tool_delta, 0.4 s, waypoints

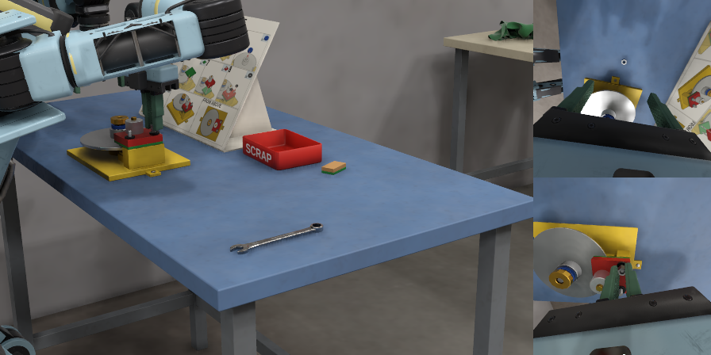R -236 439 1718, 0 100 1, 75 1 -66, 12. L -378 398 1913, 0 100 1, 84 -1 54, 95. Base. Camera 533, -1 31 95, 100 2 0

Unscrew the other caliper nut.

R500499500500500395488 L500500502500500500500 B500500500
